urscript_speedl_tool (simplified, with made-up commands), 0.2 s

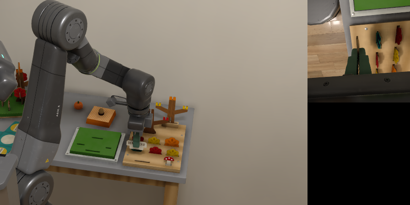R 7 1027 1254, 0 100 0, 13 0 99, 2. Base. Camera 1102, 3 57 82, 100 -6 0

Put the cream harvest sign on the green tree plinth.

speedl(in_tool([0.198, 0.016, -0.046, 0.00, 0.00, 0.00]), a=5)
rq_move(255)
set_base([0.000, 0.000, 0.00])
